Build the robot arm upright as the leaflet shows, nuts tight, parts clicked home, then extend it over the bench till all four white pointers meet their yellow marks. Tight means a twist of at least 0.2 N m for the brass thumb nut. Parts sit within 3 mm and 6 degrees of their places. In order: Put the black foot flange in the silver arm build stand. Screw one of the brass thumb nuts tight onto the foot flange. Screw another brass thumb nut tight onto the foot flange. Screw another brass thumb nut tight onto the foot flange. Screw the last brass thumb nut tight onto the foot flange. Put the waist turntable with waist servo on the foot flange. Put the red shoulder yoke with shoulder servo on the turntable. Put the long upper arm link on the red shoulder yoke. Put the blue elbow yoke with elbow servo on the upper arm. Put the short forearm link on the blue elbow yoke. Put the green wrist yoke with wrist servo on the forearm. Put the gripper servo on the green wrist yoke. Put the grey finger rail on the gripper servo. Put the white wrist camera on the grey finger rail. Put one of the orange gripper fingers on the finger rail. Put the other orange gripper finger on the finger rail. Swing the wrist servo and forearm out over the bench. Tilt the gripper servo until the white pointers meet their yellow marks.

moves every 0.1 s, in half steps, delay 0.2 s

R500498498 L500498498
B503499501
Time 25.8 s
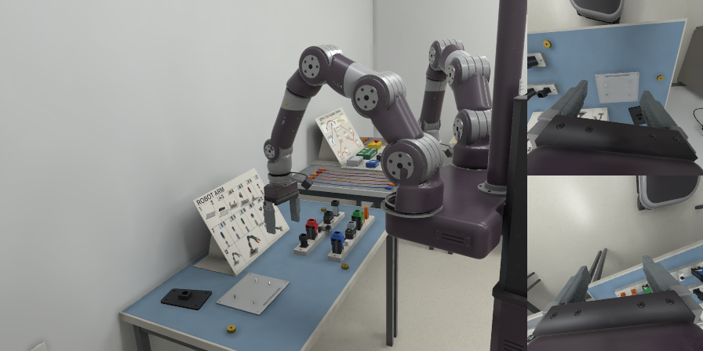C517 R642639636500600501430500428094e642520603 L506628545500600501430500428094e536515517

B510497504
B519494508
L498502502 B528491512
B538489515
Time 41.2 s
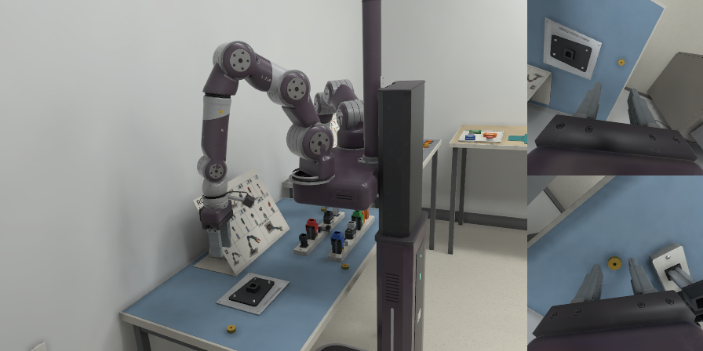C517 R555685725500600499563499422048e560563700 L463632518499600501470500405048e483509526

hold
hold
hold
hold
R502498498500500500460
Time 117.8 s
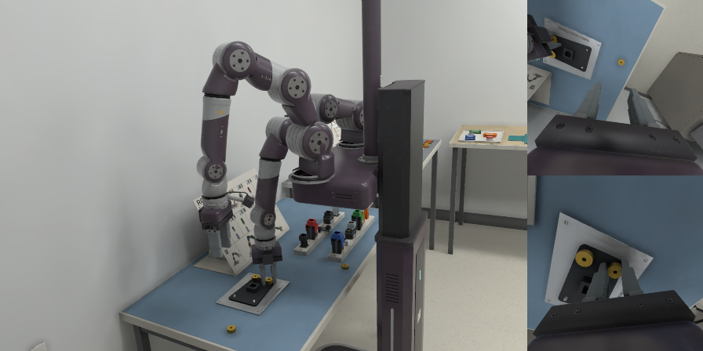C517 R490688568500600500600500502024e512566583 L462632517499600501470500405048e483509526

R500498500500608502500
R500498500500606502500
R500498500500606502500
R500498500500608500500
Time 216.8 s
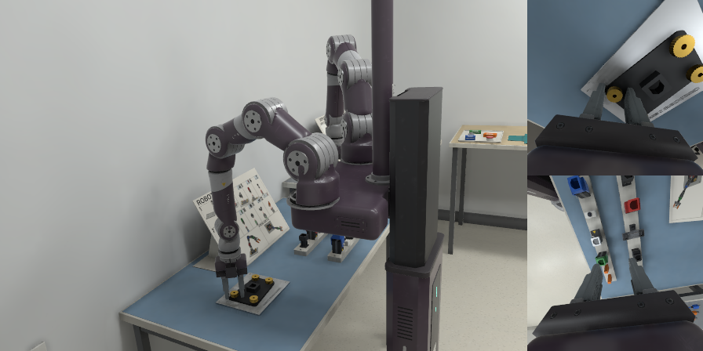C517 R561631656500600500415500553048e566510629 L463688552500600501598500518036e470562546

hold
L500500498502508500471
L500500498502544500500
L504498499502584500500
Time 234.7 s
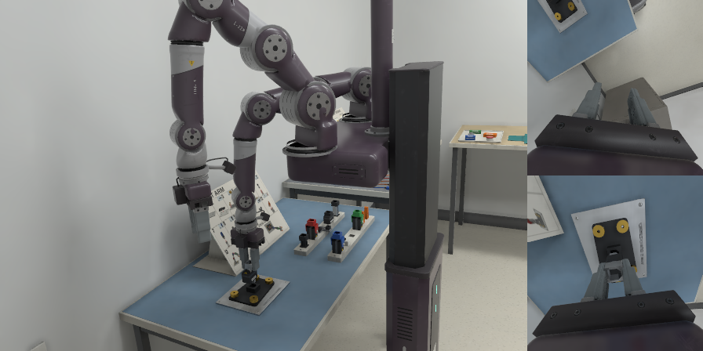C517 R477669559500600500587500451028e495544564 L458601476500600501538501407048e475477482

R502516500
R502510500
hold
hold
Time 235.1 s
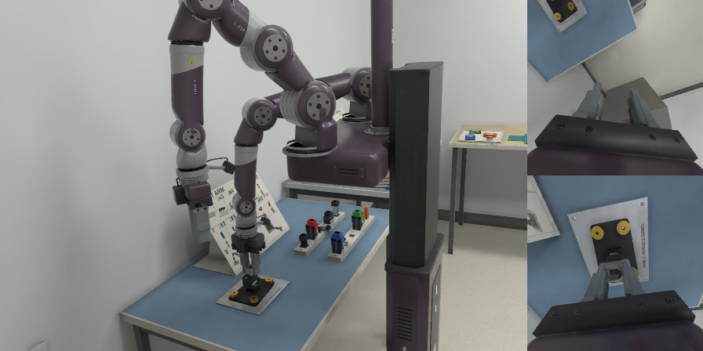C517 R477673559500600500587500450028e495548564 L458601476500600501538501407048e475477482

hold
R502506502
R502514502
R502516500
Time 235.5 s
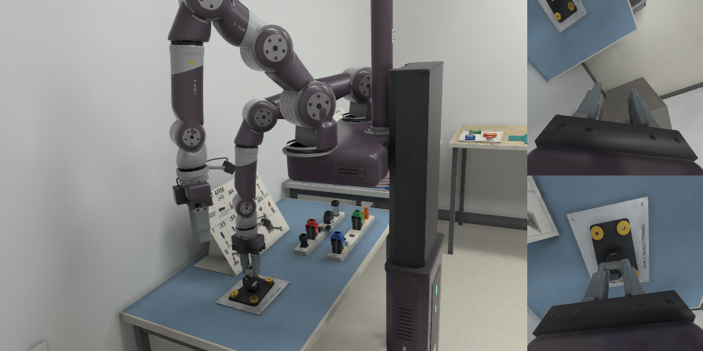C517 R477674559500600500587500450028e495549564 L458601476500600501538501407048e475477482

R500514500
R502520502500500502500
R500522500
R500522500
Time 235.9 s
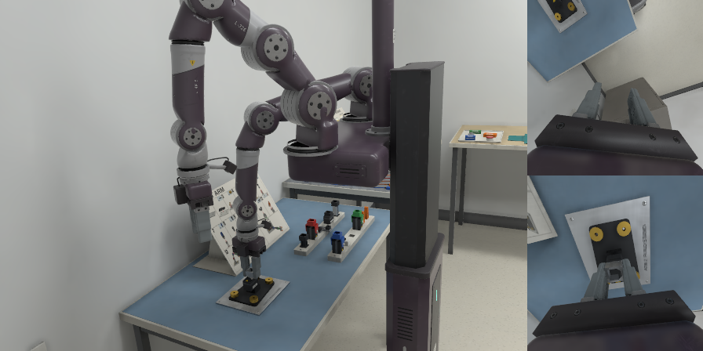C517 R477676559500600500587500450028e496552564 L459601476500600501538501407048e475477482

hold
hold
R500512500
R500504500
R500498500
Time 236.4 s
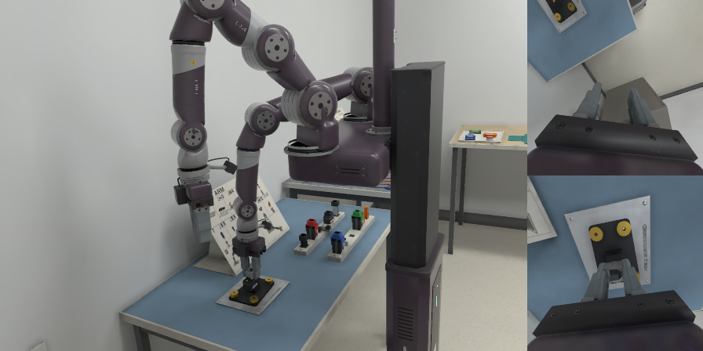C517 R477676559500600500587500450028e496552564 L459601476500600501538501407048e475477482

R500492500
hold
hold
hold
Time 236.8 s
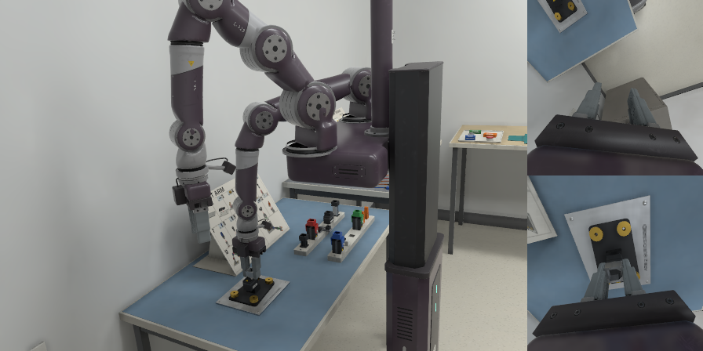C517 R477676559500600500587500450028e496552564 L458601476500600501538501407048e475477482

hold
R500494500500500500540
R500496500500500500540
R500498500500500500540
R504500501500500498514
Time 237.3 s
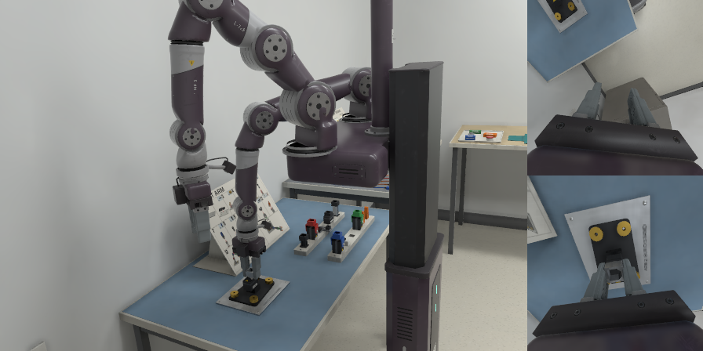C517 R477675559499600500587501450045e496552564 L459601476500600501538501407048e475477482

R504486501
R505474505
R516472521
R530476541
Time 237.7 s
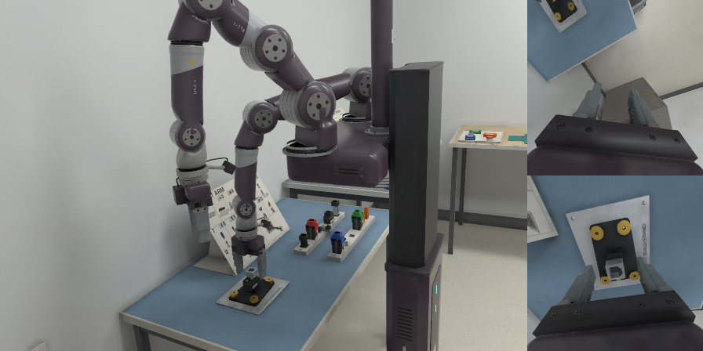C517 R477674559500600500587500450074e496550564 L458601476500600501538501407048e475477482

R545480565
R557482583
R563486592
R565488593
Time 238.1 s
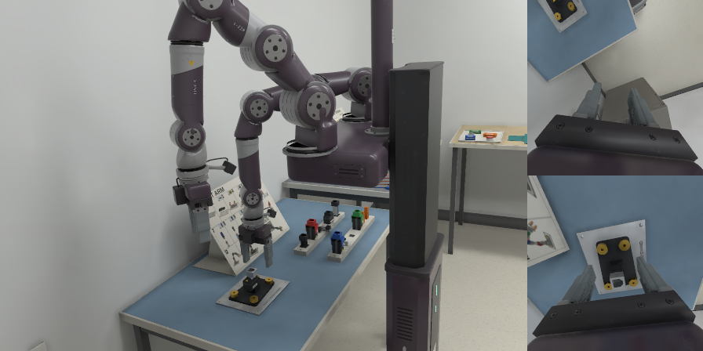C517 R484669569500600500587500450074e494544570 L458601476500600501538501407048e475477482

R565490593
R567492595
R567494595
R565494595
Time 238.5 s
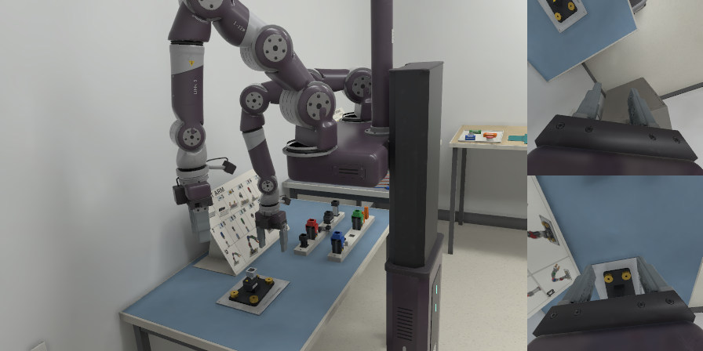C517 R497667589500600499587500451074e492540588 L458601476500600501538501407048e475477482

R565496595
R565498595
R565498593
R565500593
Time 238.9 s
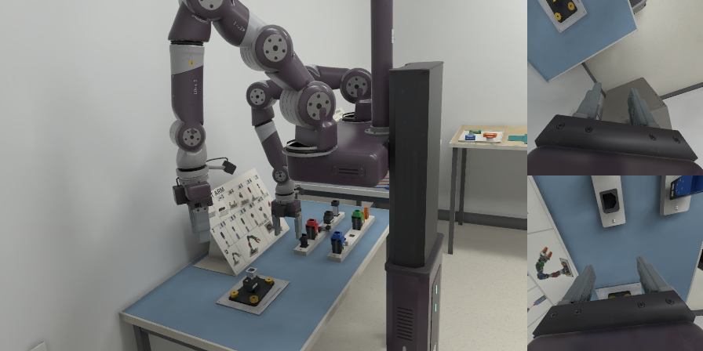C517 R511666610500600499587500450074e498540612 L458601476500600501538501407048e475477482

R565502595
R563506594502500500500
R558508589
R552512580
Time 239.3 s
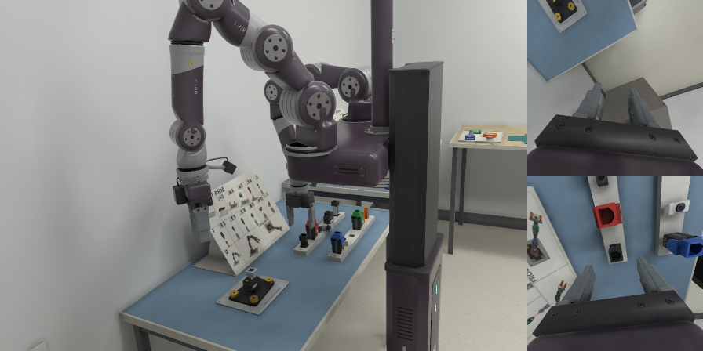C517 R524666630500600500587500450074e513541637 L459601476500600501538501407048e475477482

R535522554502500500500
R518532529
R506536511
R503534504
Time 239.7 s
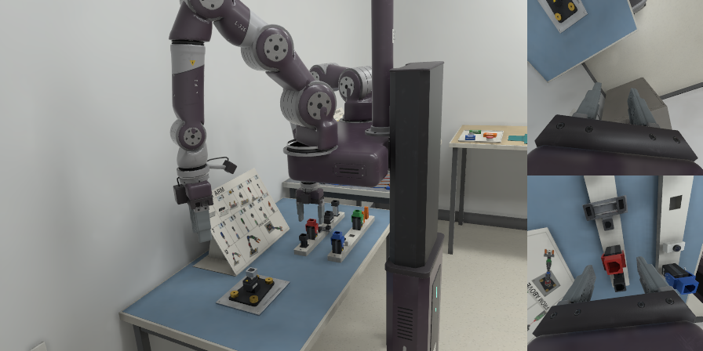C517 R534670644500600500587500451074e529543651 L459601476500600501538501407048e475477482

R502520500
hold
hold
hold
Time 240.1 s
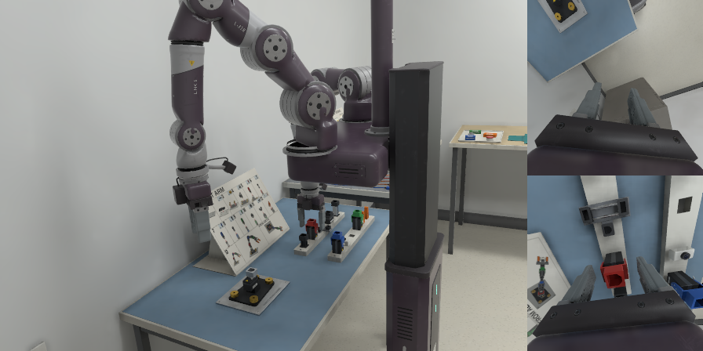C517 R534676645500600500587500451074e530549651 L458601476500600501538501407048e475477482

hold
R500500498500500500460
R498500498500500500460
R498498498500500500460
hold
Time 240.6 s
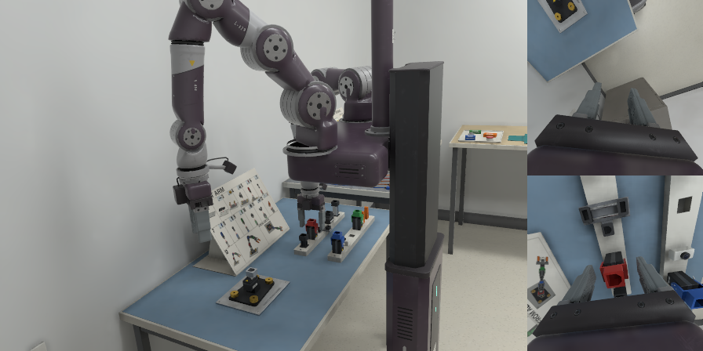C517 R534676645500600500587500451060e530549651 L459601476500600501538501407048e475477482

hold
hold
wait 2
R502486500
R502472500
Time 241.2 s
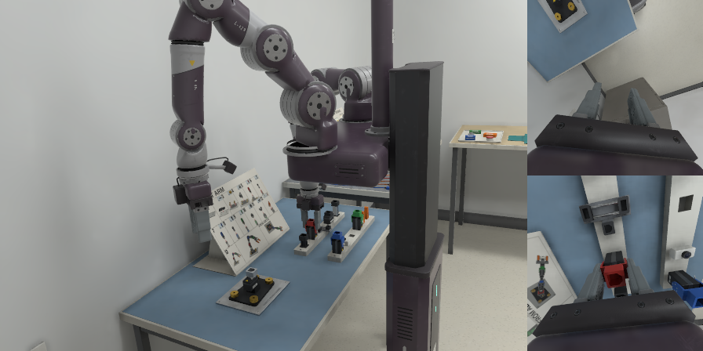C517 R534676645500600500587500451041e530549651 L459601476500600501538501407048e475477482

R499452496
R496436489
R482426469
R467424447
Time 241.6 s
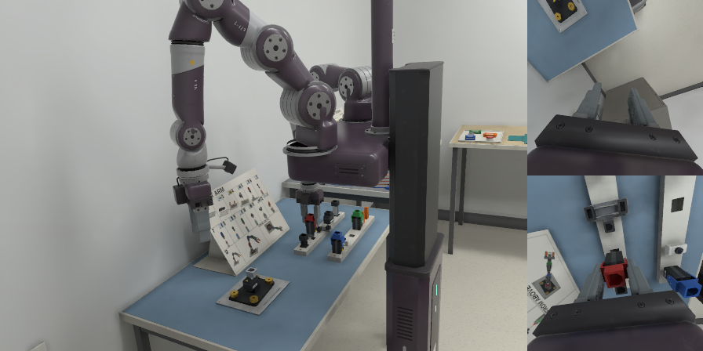C517 R533668644500600501587500450041e529544651 L459601476500600501538501407048e475477482

R455434427e426442443 Le500502500
R447452417
R444468409
R441478407
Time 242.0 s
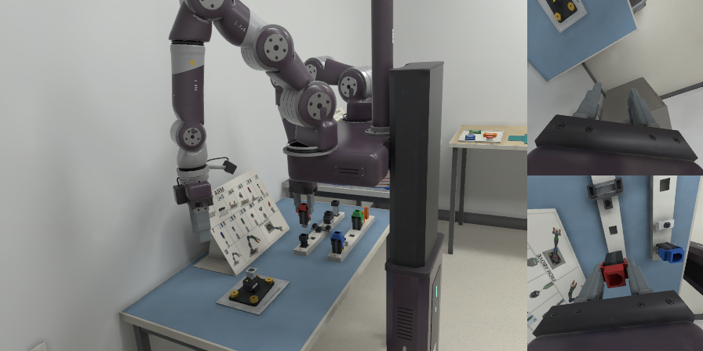C517 R526654632501600501587500451041e518529643 L459601476500600500538501407048e475477482

R443484405
R443488407
R441490407
R439494408
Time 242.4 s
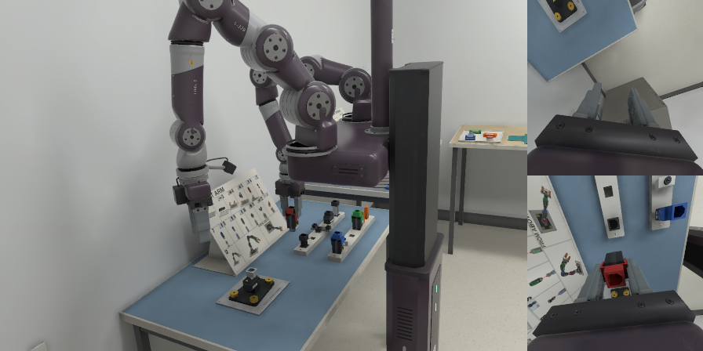C517 R513650612501600501587500450041e502525621 L458601476500600500538501407048e475477482

R439496406
R441498407
R439498408
R439498408
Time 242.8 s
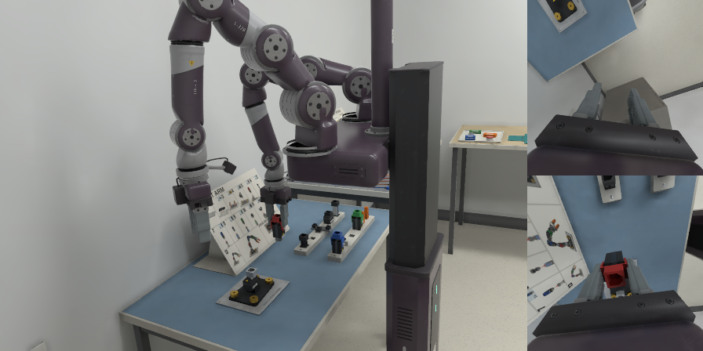C517 R500649592500600501587500451041e494522596 L458601476500600501538501407048e475477482

R441498407
R439498406
R442500411
R448500420
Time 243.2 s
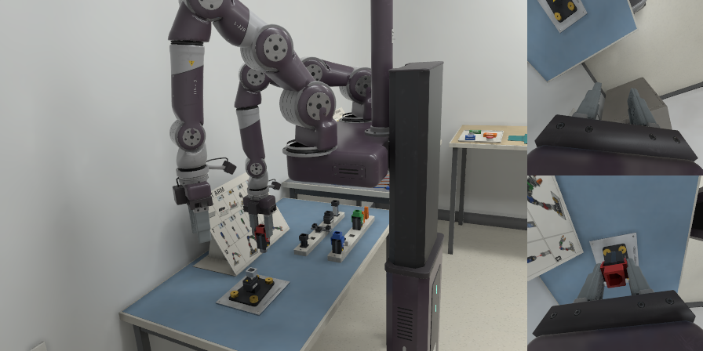C517 R486648572500600500587500451041e494522576 L458601476500600501538501407048e475477482

R462498438
R476496460
R490498480
hold
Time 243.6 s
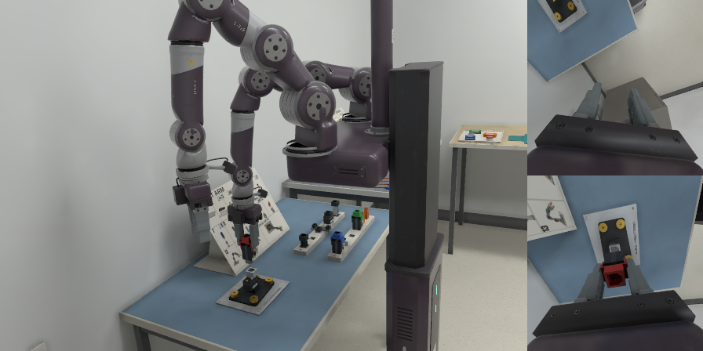C517 R476649557500600500587500451041e495524564 L458601476500600501538501407048e475477482

hold
hold
hold
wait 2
R505502505
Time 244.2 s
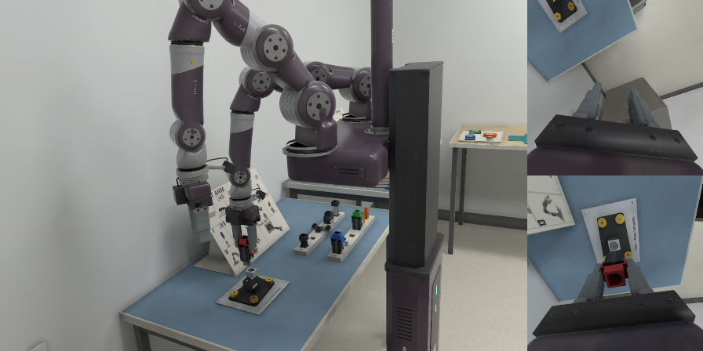C517 R475649556500600500587500450041e496525562 L458601476500600501538501407048e475477482

R508506511
R511510514
R511512514
R511516512502500500500
R507518507
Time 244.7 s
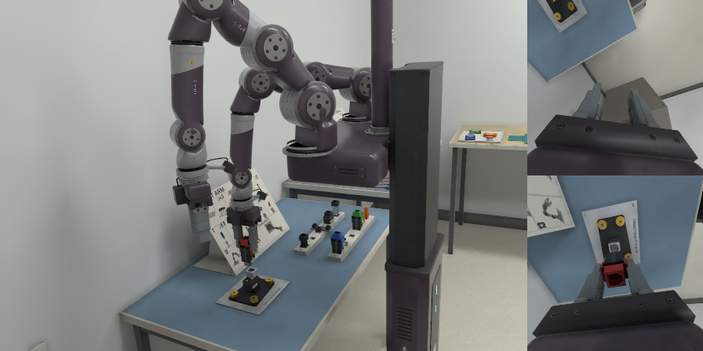C517 R476650557500600500587500451041e495526563 L458601476500600501538501407048e475477482

R505518503
R502518502
R504516501
R502510500
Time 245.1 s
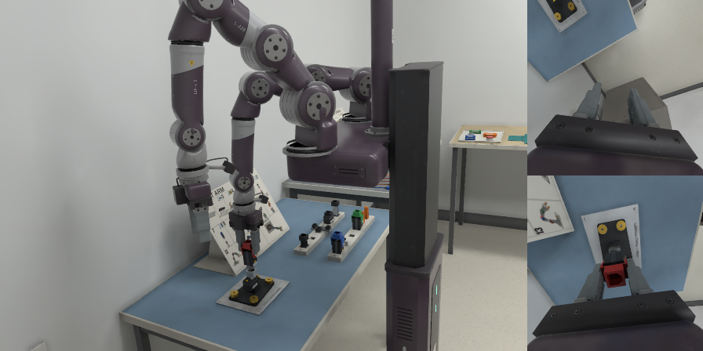C517 R477654559500600501587500451041e495530564 L458601476500600501538501407048e475477482

R502504502
hold
hold
R502506500
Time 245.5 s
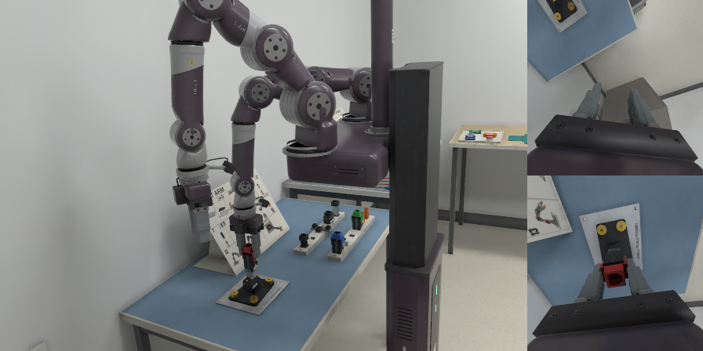C517 R477657559500600500587500451041e495533564 L458601476500600501538501407048e475477482

R502514500
R502516502
R502514502
R502518502
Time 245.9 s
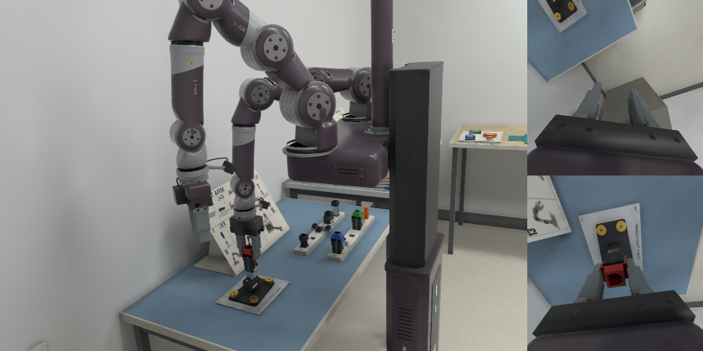C517 R477659559500600501587500451041e495534564 L459601476500600501538501407048e475477482

R500522500
hold
hold
R502520502
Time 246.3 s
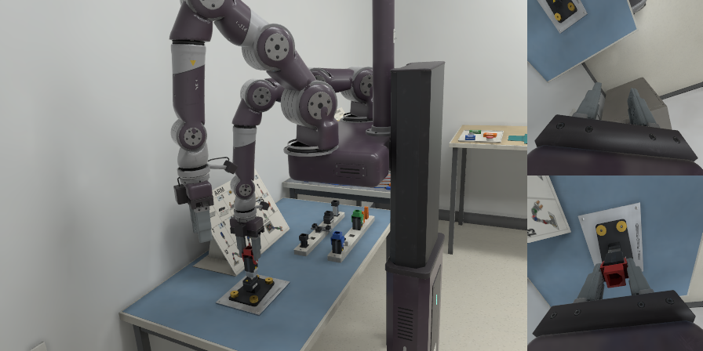C517 R477659559500600501587500451041e495535564 L459601476500600501538501407048e475477482

hold
R502516502
R502510502
R502504502
R502496502
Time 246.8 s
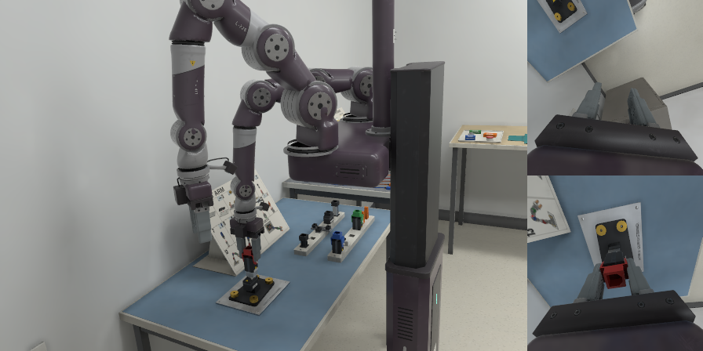C517 R477660559500600501587500451041e495536564 L459601476500600501538501407048e475477482

R502492502
R502490502
hold
hold
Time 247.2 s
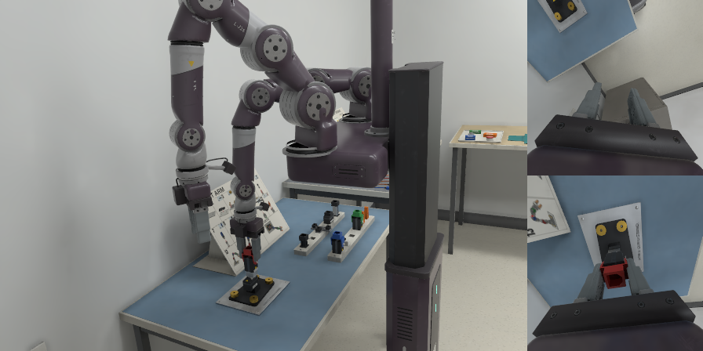C517 R477660559500600500587500451041e495535564 L458601476500600501538501407048e475477482

hold
R502494500500500500525
R502496500
R502498502
R502498502
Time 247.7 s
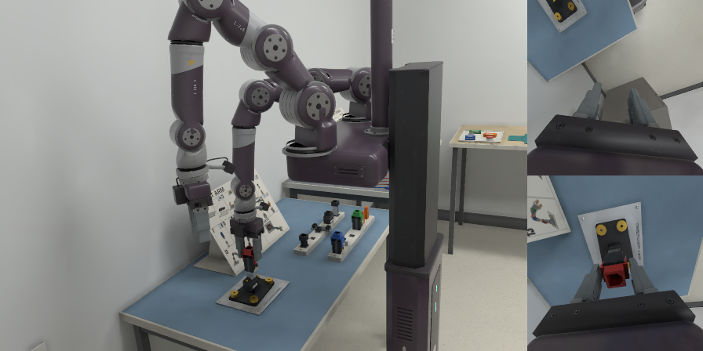C517 R477660559500600500587501451064e495535564 L458601476500600501538501407048e475477482

R502486502
R505472505
R517468523
R531470547
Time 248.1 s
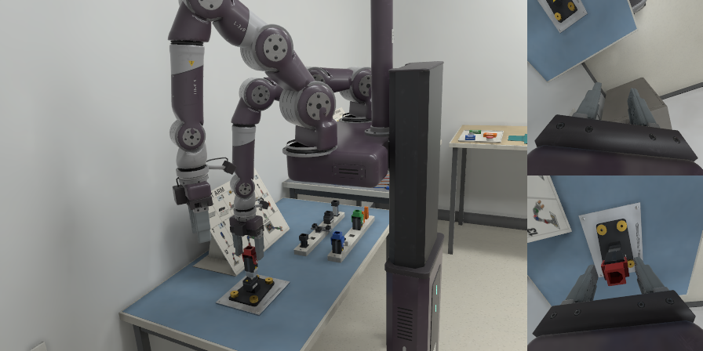C517 R477658559500600500587500451066e495534564 L458601476500600501538501407048e475477482

R548478570
R558486589
R563494596
R562498598
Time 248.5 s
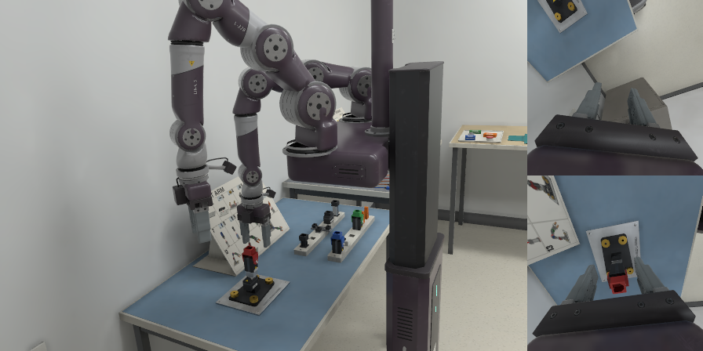C517 R485652570500600500587500451066e494527570 L459601476500600501538501407048e475477482

R562500598
R564502598500500500500
R563504596
R563506596
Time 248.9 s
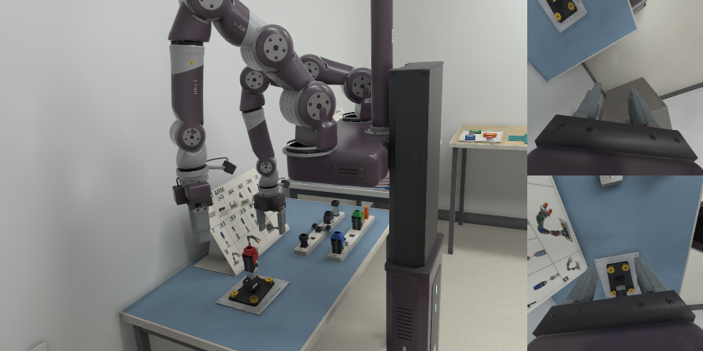C517 R497652591500600500587500451066e494525589 L458601476500600501538501407048e475477482

R563508596
R563510596
R561510596
R561510594
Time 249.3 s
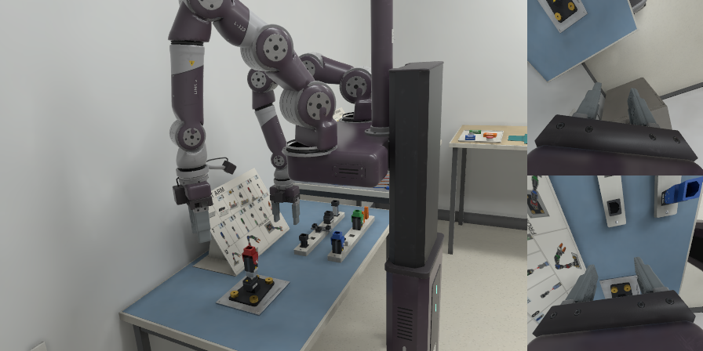C517 R510653612499600499587500451066e500527614 L458601476500600501538501407048e475477482

R561512596
R561512596
R561512596
R561512596
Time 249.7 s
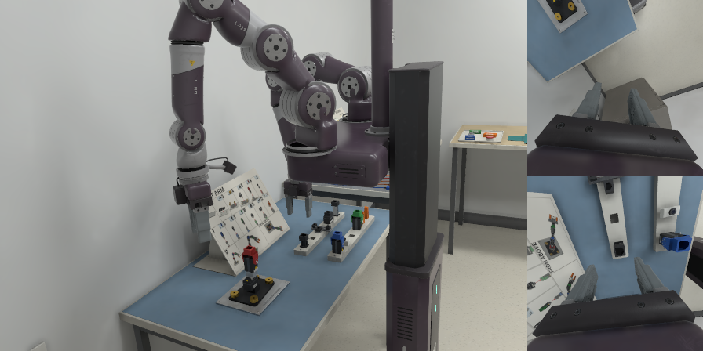C517 R523656632499600499587500451066e515530637 L459601476500600501538501407048e475477482

R559514596
R557514597
R559516596
R560516598
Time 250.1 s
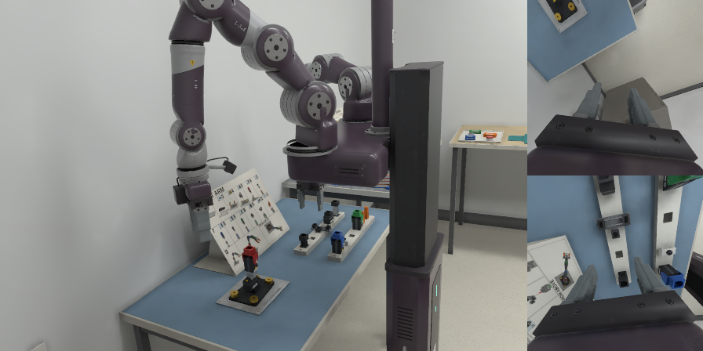C517 R536659653500600500587500451066e534532653 L459601476500600501538501407048e475477482

R559516594
R559516594
R559518596
R560520598
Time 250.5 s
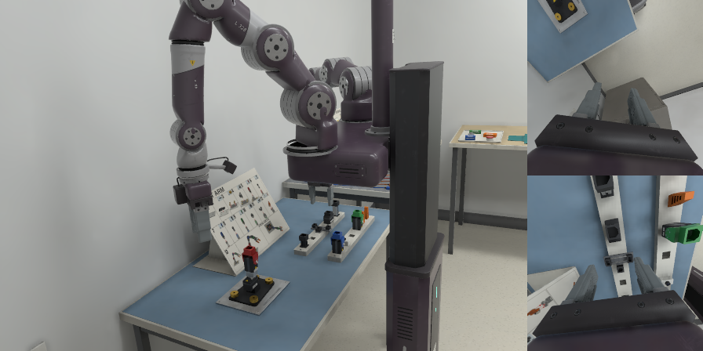C517 R547662671500600500587500451066e551536661 L459601476500600501538501407048e475477482

R556522591
R552524580
R537528556502500500500
R520532531
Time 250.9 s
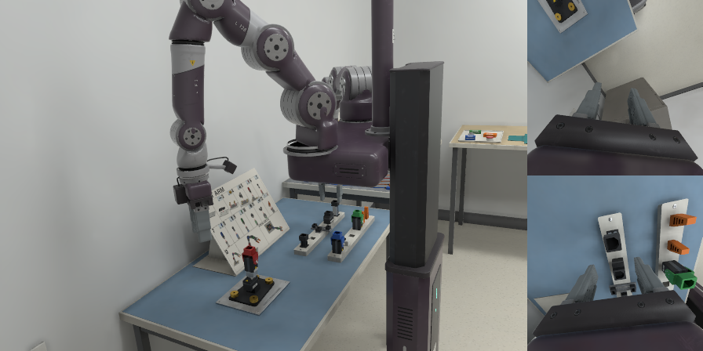C517 R561667693500600500587500451066e563545664 L459601476500600501538501407048e475477482

R507536513
R501534504
R500520500
hold
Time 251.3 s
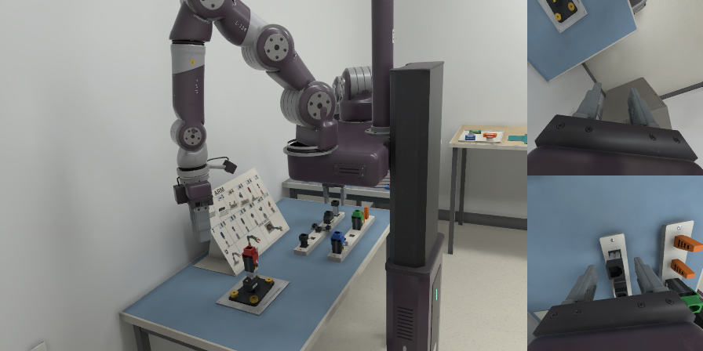C517 R565674699500600500587500451066e567557662 L459601476500600501538501407048e475477482

hold
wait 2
R502500498500500500460
R502500498500500500460
R502498498500500500460
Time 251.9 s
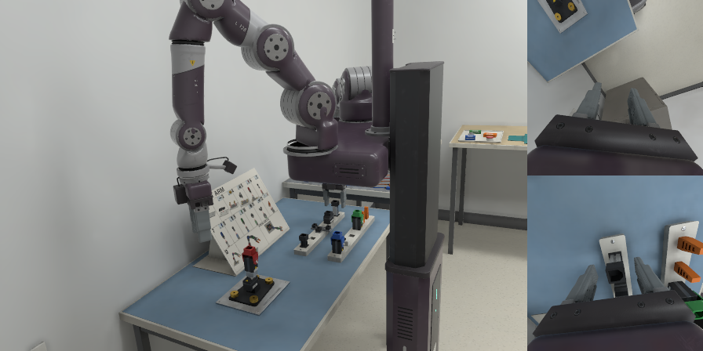C517 R565676699500600500587500451066e567561661 L459601476500600501538501407048e475477482

R502498498500500500474
hold
hold
hold
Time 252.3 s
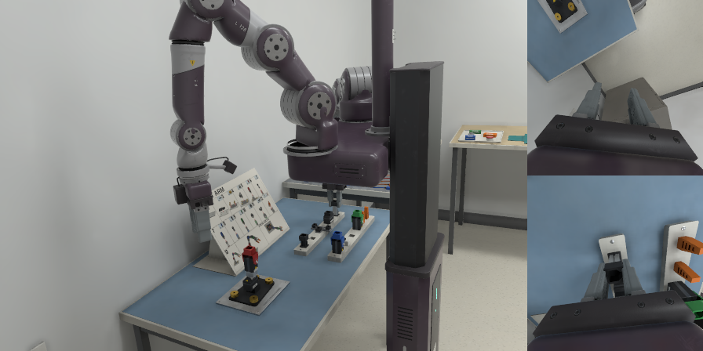C517 R565676699500600500587500451027e567561661 L459601476500600501538501407048e475477482

hold
R502486500
R502472498
R499454496
R493438487
R482424469
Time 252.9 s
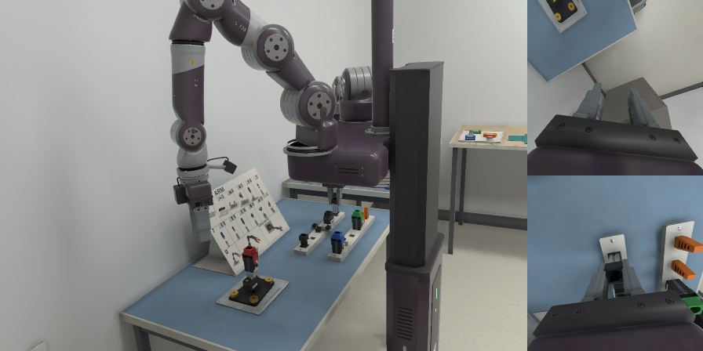C517 R565674699500600501587500451027e567557662 L459601476500600500538501407048e475477482

R470420449
R458426431
R454438419
R451448414
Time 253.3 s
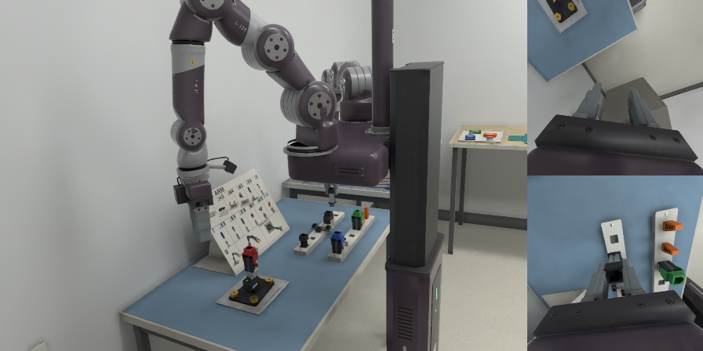C517 R560657692500600501587500451027e564539664 L459601476500600500538500407048e475477482

R449456414e449442488 Le502500500
R448462412
R448466410
R446468409
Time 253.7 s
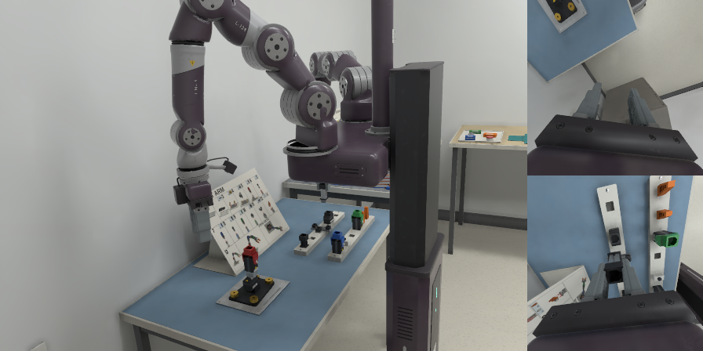C517 R549647674500600501587500451027e554523661 L459601476500600501538501407048e475477482

R445472407
R445474407
R446476409
R445480407
